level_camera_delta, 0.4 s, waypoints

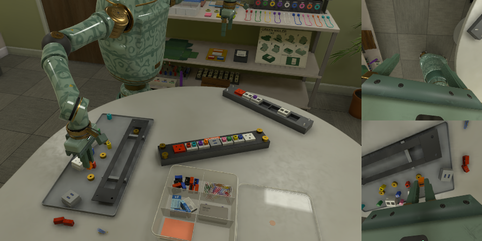R -293 652 635, -1 100 0, -26 0 -97, 14. L 257 530 1515, 0 100 0, -41 0 -91, 110. Base. Camera 763, 1 61 80, 100 -1 0

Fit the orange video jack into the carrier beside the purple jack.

R500500500500500500493 L500500500 B547553503
